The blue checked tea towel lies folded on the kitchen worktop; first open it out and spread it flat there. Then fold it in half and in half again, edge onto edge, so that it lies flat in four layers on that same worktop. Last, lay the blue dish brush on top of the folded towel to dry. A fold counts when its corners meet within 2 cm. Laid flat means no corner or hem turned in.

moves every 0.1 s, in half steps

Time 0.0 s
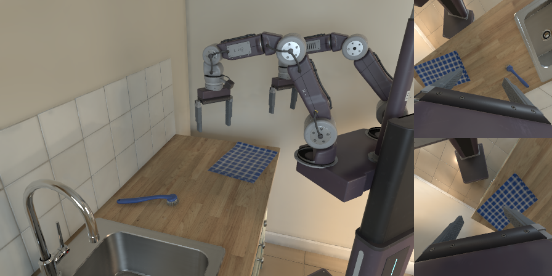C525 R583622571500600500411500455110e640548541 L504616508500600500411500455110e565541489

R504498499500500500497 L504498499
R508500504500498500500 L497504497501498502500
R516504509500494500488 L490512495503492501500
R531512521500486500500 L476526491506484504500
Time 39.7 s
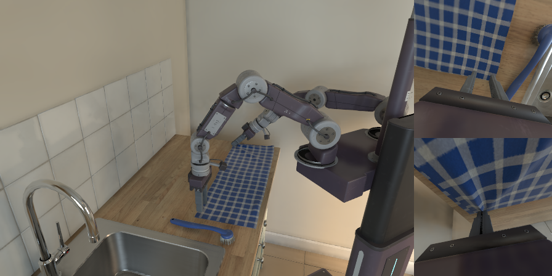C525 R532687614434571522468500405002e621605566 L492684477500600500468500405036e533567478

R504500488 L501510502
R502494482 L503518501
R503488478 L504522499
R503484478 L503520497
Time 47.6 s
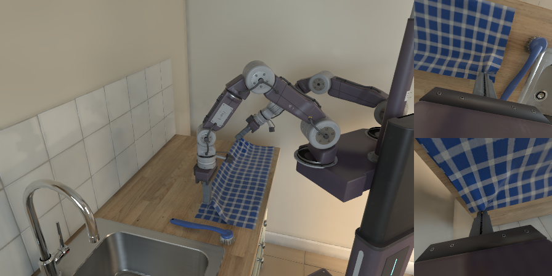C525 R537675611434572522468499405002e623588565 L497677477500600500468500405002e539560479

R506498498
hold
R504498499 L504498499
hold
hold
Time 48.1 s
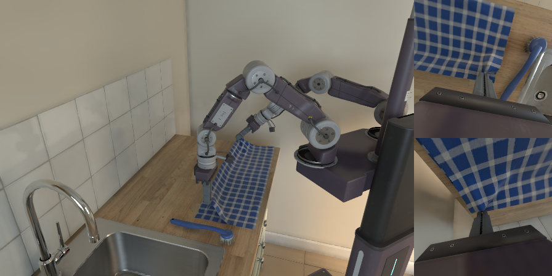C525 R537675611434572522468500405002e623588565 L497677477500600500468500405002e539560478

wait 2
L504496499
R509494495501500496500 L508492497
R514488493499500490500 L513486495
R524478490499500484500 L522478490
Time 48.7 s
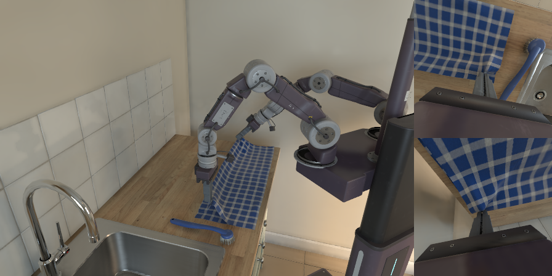C525 R538674610437574522468500405002e623586564 L498675477500600500468500405002e540558478

R533472486497502478500 L530472488
R539468484496502472500 L535464486
R545466484496502465500 L539460484
R550462485496504463500 L541458484
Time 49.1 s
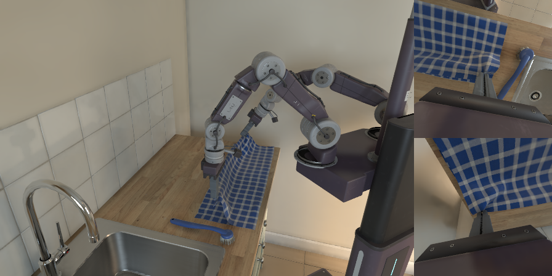C525 R545668607452585520468504405002e623579561 L504669474500600500468500405002e546552477

R552460486496504463500 L541458484
R554456484495504466500 L543454483
R557450480493502467500 L547450482
R562444476489500470500 L554444479
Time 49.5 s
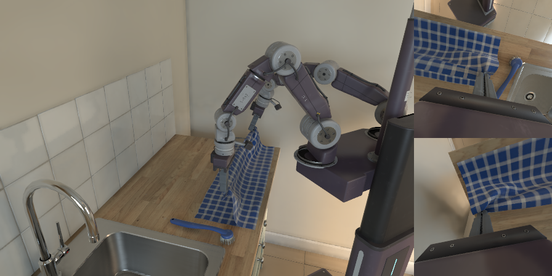C525 R554660605472594518467508406002e624575558 L512660471500600500468500405002e557544476

R571438473484500474500 L561436475
R577430471481500477500 L565430473
R577426471480500479500 L567426474
R569422474484500484500 L564420476
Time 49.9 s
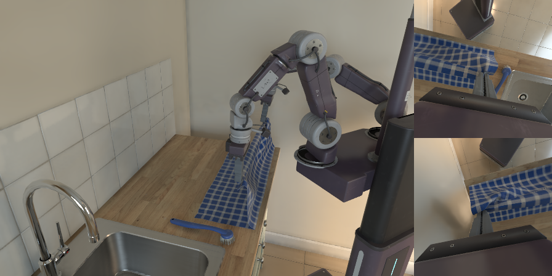C525 R570645599491599507468503405002e628569558 L526645465499600500468500405002e575537476

R562416476490498489500 L554414479
R553410477493498492500 L548410481
R547406482 L545406482
R545406482 L543404483499500496500
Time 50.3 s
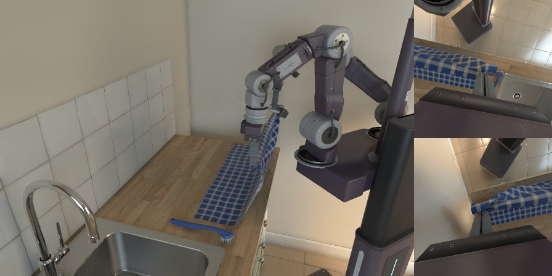C525 R581626595496600502468501405002e634559555 L536626462499600500468500405002e593534480

R545404484 L543404485
R543404485501498502500 L542404486500498494500
R542404486503498503500 L542404486502500493500
R539408484508500504500 L538406487502500493500
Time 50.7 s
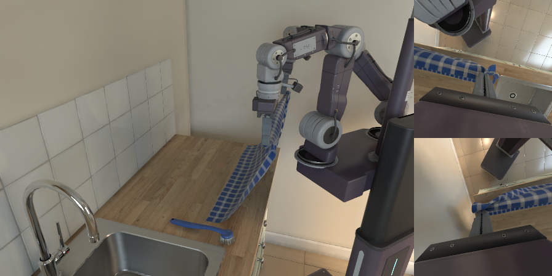C525 R589606593495600503468502405002e642551551 L545606459502600500468501405002e602535484

R535410486510500503500 L533410486504500492500
R528426488509498501500 L528426488504500492500
R518450492506498500500 L519450493504500494500
R509474497504498501500 L509472497
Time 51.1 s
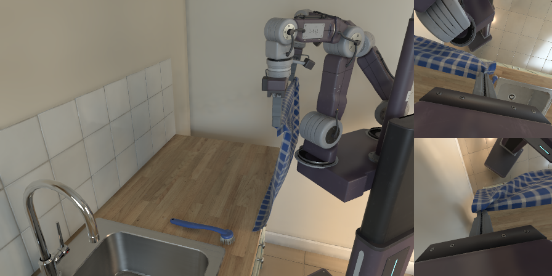C525 R595591590493599510467507406002e646546547 L551591457506600503468505405002e602535484

R504488499 L504488499
R503498501500500500500 L502496499499500498500
R503500501
hold
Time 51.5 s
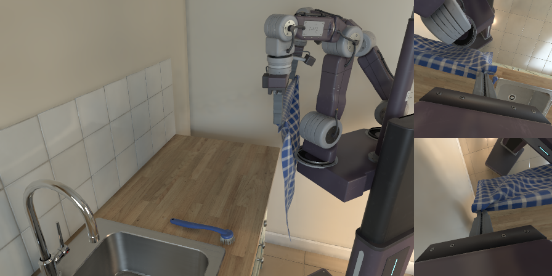C525 R596590590493599511468508406002e647546546 L551590456507600503468505405002e601535484

hold
hold
R501500502 L501500502
hold
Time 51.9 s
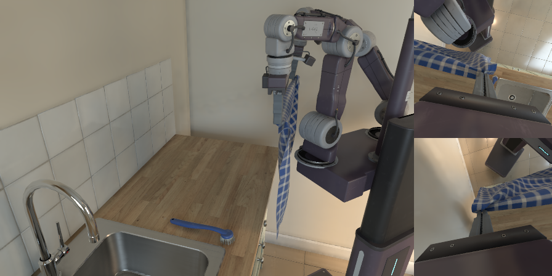C525 R596590590493599511468508406002e647546546 L551590457507600503468505405002e601535484

R501500502
hold
hold
hold
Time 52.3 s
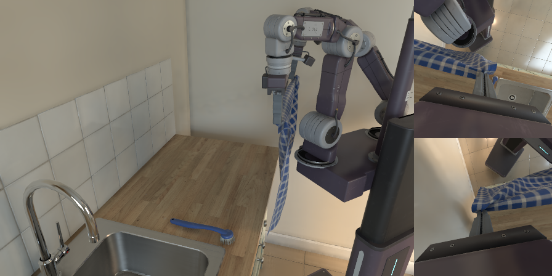C525 R595590590493599511468508406002e647546546 L551590457507600503468505405002e601535484

hold
R503494501 L502494499
R503482501e500482500 L502480499e500482500
R503466501e500464500 L502464499e500464500
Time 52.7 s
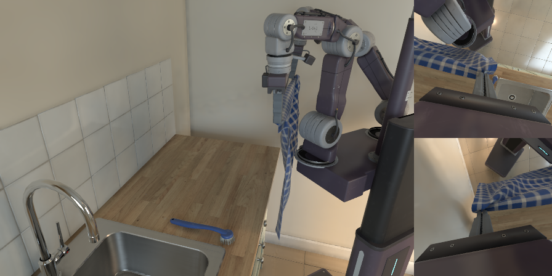C525 R595588590493599511468508406002e646545546 L551588457507600503468505405002e601534484

R502452499e498456501 L502452499e500454500
R502446499e495460504 L502448499e499456498
R503448501e497460503 L502448499e499456498
R503460501e502456499 L503460501e500458500
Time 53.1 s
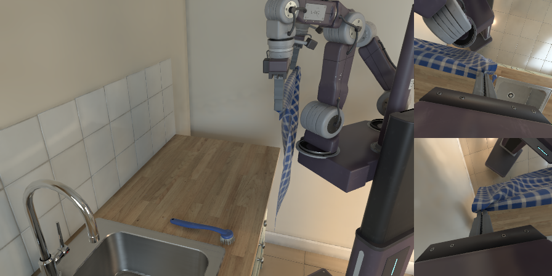C525 R595578590493599511468508406002e646536547 L551578456507600503468505405002e601524484

R503476501e505460496 L503476501e503464501
hold
R503498501
hold
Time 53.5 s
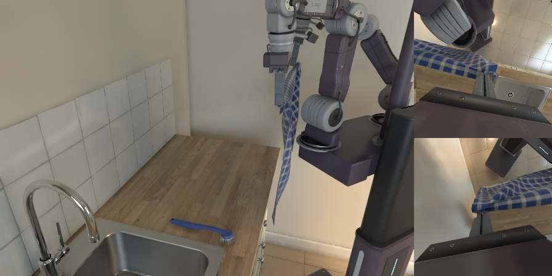C525 R595575590493599511468508406002e647531546 L551575457507600503468505405002e601520484

hold
hold
L502498499
R503500501
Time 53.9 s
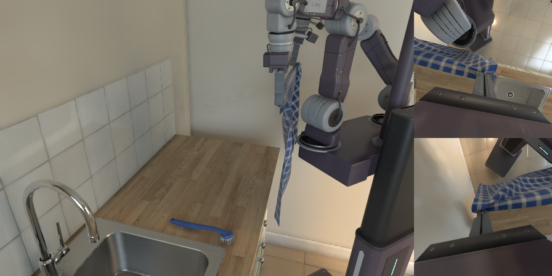C525 R595575590493599511468508406002e647531546 L551575457507600503468505405002e601520484

R503508501e500508500 L502508499e500508500
R503524501e500524500 L502524499e500524500
R502538499e502538499 L503538501e500538500
R502548499e503542497 L503546501e503544501
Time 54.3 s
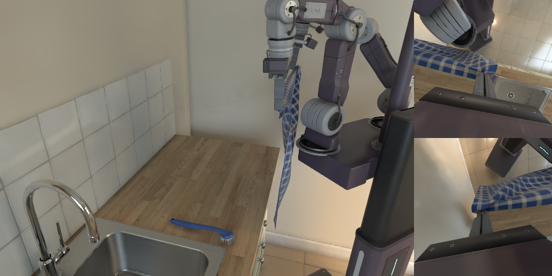C525 R595580590493599511468508406002e647535546 L551580457507600503468505405002e601524484

R503550501e503540497 L502550499e503544501
R503546501e502542499 L502544499e500542500
R503532501e497546503 L503532501e499542498
R503514501e495534504 L503514501e497530499
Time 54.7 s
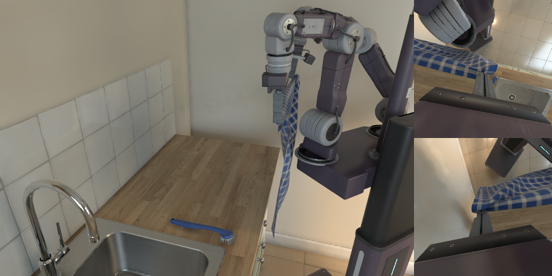C525 R595590590493599511468508406002e647544546 L551590457507600503468505405002e601533484

hold
hold
L502500499
hold
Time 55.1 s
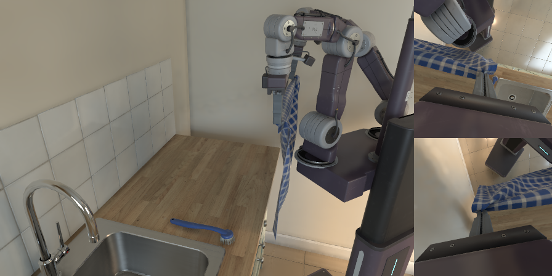C525 R595590590493599511468508406002e647546546 L551590457507600503468505405002e601535484

hold
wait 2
R503514501497500499500 L502512499
R501534502 L500532500
R498560501494500496500 L498558501501500502500
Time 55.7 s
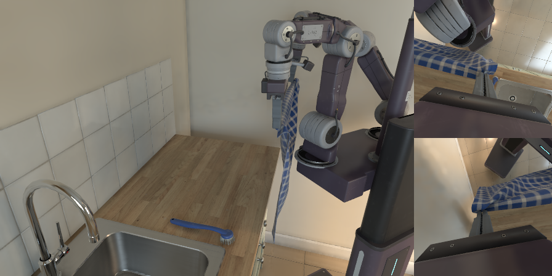C525 R595595590494599509468507406002e647546546 L550595457507600504468506405002e601535484

R498580501492500494500 L497580503
R497596503491500493500 L497594503499500504500
R493600505492500494500 L493598505
R482598508492500496500 L481594507499500504500
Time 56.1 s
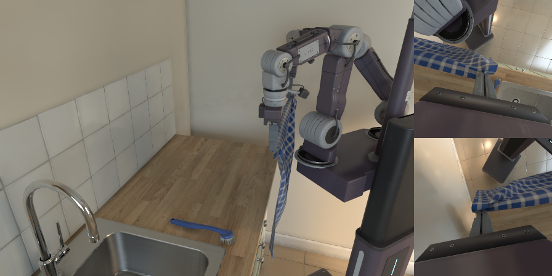C525 R593615591499600502468502405002e644548549 L549615457505600504468505405002e601535484

R469590513495500498500 L468588511498500505500
R451582517498500501500 L450580515496500506500
R438576522 L437574520496500506500
R430572524502498506500 L431572522496500506500
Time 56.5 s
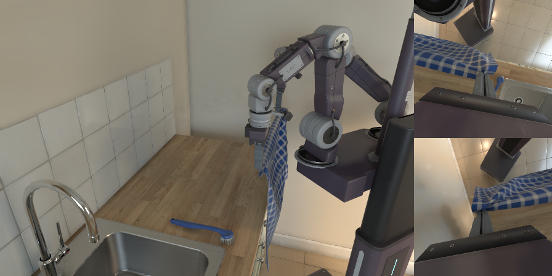C525 R582633594499600500468500405002e635559555 L538633461503600502468502405002e591534479

R430572524505498509500 L430572524496500506500
R430572524508500512500 L430570524
R430570524510500516500 L430570524499500504500
R431568526512500521500 L429570522
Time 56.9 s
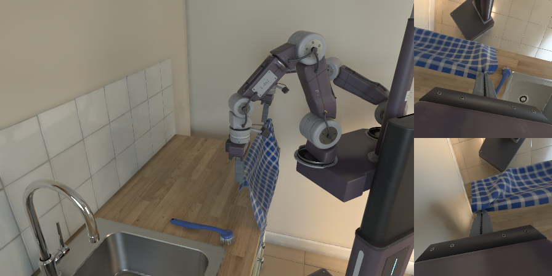C525 R567649599491599505468502405002e626573559 L523649466502600500468500405002e572538475

R431568526514500523500 L429572522
R430570524517500524500 L429572522
R430570524517500526500 L429572522
R430568524520500527500 L428570523
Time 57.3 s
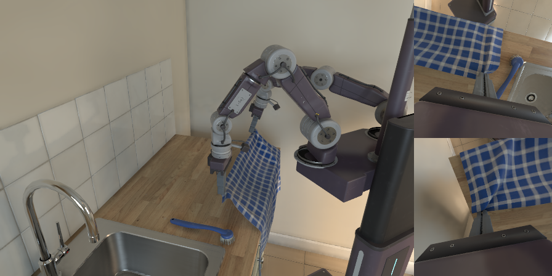C525 R553665604475596516467507406002e621582560 L508665471502600500468500405002e552548475

R431566526522500528500 L429570522
R432562524524500528500 L431568522
R438558522526502525500 L435562520
R448548520529504522500 L446550516
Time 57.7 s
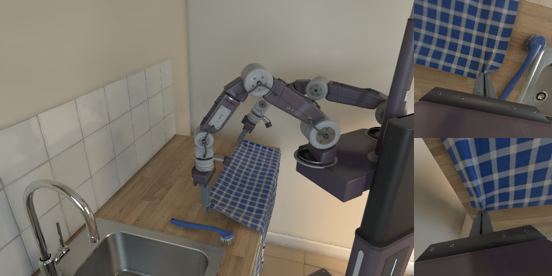C525 R539679609460586531464517408002e617592559 L494679476502600500468500405002e537562477

R457536517532504519500 L456538513
R465524514533504516500 L463528511
R469518509531504515500 L471524508
R479512505523502511500 L479516505
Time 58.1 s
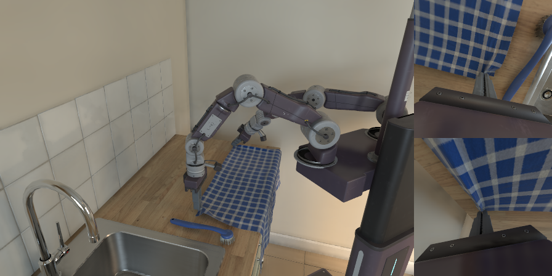C525 R532685611453573549459532414002e613601554 L487686478501600500468500405002e531571479

R485506505516502509500 L487508505
L494502502
hold
R504498501502500499500
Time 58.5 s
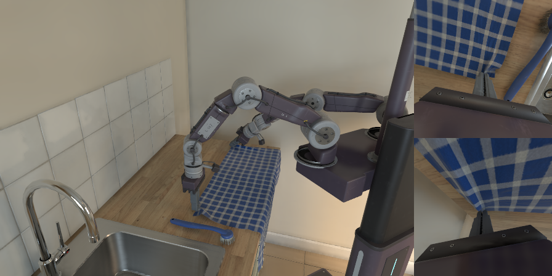C525 R530686612451569553458534416002e613604553 L485687479501600500468500405002e530573479

hold
hold
hold
hold
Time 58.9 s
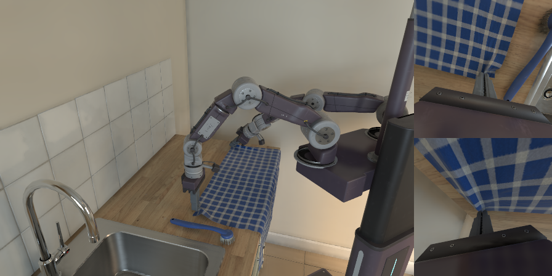C525 R530686612451569553458535416002e613605553 L485687479500600500468500405002e530573479

hold
hold
hold
hold
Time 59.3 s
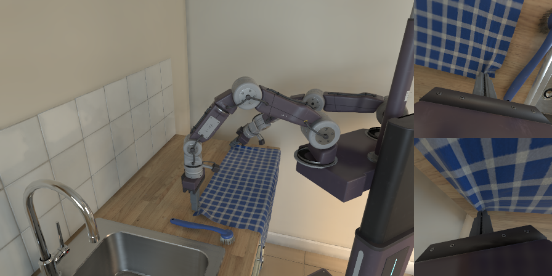C525 R530686612451569553458535416002e613605553 L485687479500600500468500405002e530573479

hold
hold
hold
hold
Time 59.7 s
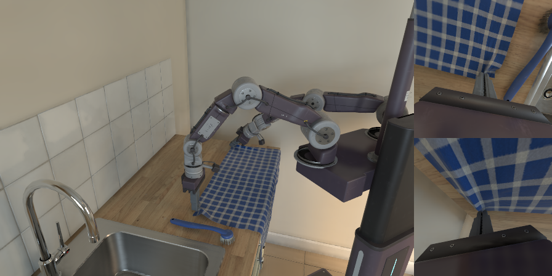C525 R530686612451569553458535416002e613605553 L485687479500600500468500405002e530573479

hold
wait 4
R504500499
R504504499501500502510
R504508501500500500505
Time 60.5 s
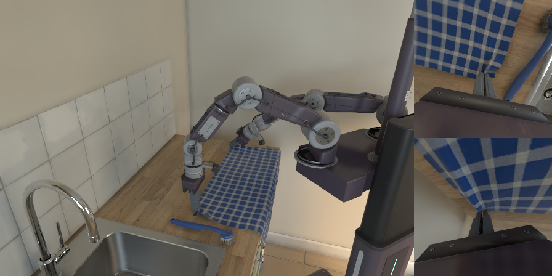C525 R530686612451569553458535416011e613605553 L485687479500600500468500405002e530573479

R505512502500500500515
R506516506
R508514512499500498528
R512516515
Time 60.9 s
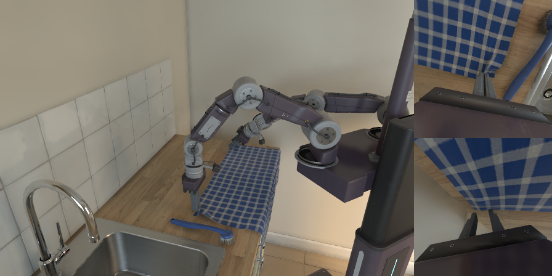C525 R530685614450568553458534416032e613606554 L486687478500600500468500405002e530573479

R511524513499500496513
R515522518
R516522516498500494507
R525514512490500491500
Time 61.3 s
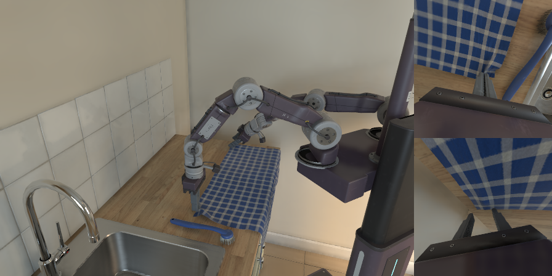C525 R531684616449569552458533416050e614606556 L486687478500600500468500405002e530573479

R499504504500500500500
L501498504
hold
hold
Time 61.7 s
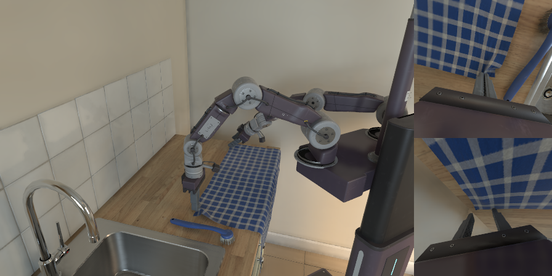C525 R530684617449568552458532415050e614605556 L485687479500600500468500405002e530573479

L502498499
hold
R504504499
hold
hold
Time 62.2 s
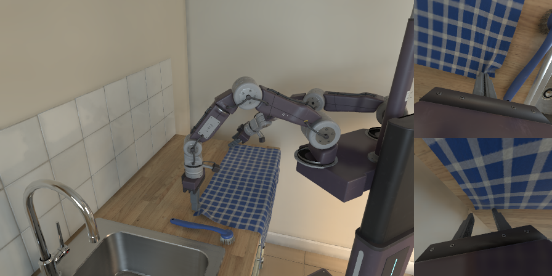C525 R530684617449568552458533416050e614605556 L485687479500600500468500405002e530573479

hold
hold
hold
R509500497497500497500
R516492492491500493500
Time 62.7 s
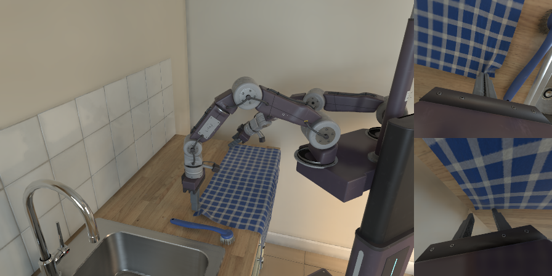C525 R530684617449569552458533415050e614605556 L485687479500600500468500405002e530573479

R528482488483498489500 L502498499
R538470481476496487500
R546464475471494485500
R548466468468494481513
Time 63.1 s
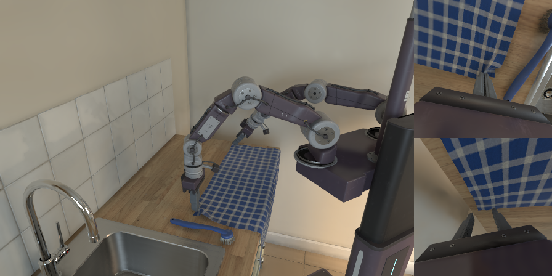C525 R537679614456581539462523410050e617594558 L485687479500600500468500405002e530573479

R556478459469496477500
R567492449472498474524
R578504443475498471500
R583510441478500467516
